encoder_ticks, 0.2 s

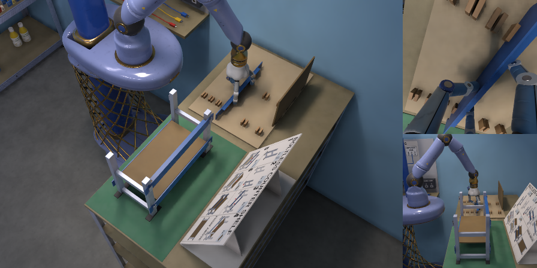R joints -12 34 11 116 -12 30 31, 447 153 26, 1 1 -100, 100 1 1, 86, tips 0 11 133, 63 37 147, -60 35 145. Torso joints 579. Base. Camera 938 -775 1259, -32 45 -83, 81 59 1
1907,2440,2173,3363,1914,2394,2402,86,0,11,133,63,37,147,-60,35,145,579,0,0,2048

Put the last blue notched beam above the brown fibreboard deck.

1905,2435,2171,3361,1913,2402,2404,88,0,18,127,61,32,149,-60,30,146,579,0,0,2048
